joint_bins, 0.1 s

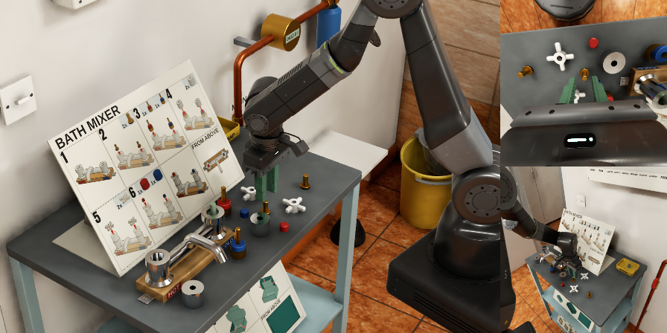R joints -33 35 99 0 46 23, 455 183 60, 0 0 -100, -18 98 0, 30. Torso joints 470. Base. Camera -501 1161 1046, 59 -58 -56, -70 -72 0

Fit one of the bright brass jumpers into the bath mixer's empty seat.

128 130 129 128 126 128 71 128 128 128 128
